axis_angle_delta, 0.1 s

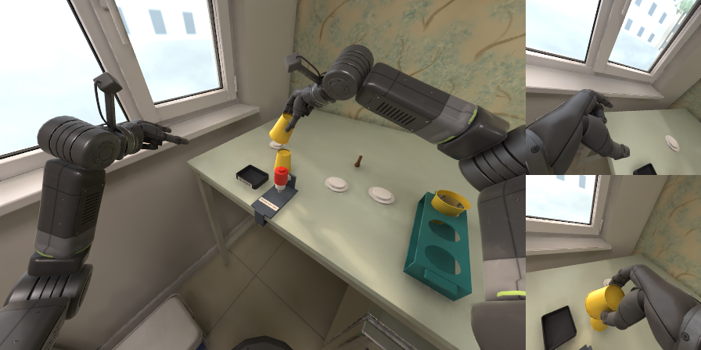R 590 -161 1218, 25 33 -91, 96 -16 21, 48, tips 16 15 124, 24 78 126, 7 78 125, -10 41 62, -21 39 56. L 567 169 1204, 55 -66 -50, -77 -64 0, 56, tips 15 2 124, 15 -95 126, 6 -43 75, -10 -40 66, -21 -39 59. Base. Head -8 38. Camera 88 -13 1429, 77 -11 -63, -14 -99 0

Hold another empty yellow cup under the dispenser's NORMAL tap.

right position: -1.7 0.4 1.5; rotation: 0.81 -0.47 -0.36 9.8; gripper: 3.3; thumb: 0.0 0.4 -0.1; index: 0.0 -0.1 0.0; middle: 0.0 -0.1 0.0; ring: 0.0 0.0 0.0; little: 0.0 0.0 0.0
left position: 0.0 0.1 0.1; rotation: 0.22 -0.95 0.22 0.1; gripper: 5.7; thumb: 0.0 0.0 0.0; index: 0.0 -0.1 0.0; middle: 0.0 0.0 0.0; ring: 0.0 0.0 0.0; little: -0.1 0.0 0.0
base: 0.0 0.0 0.0
head: 0.1 0.0
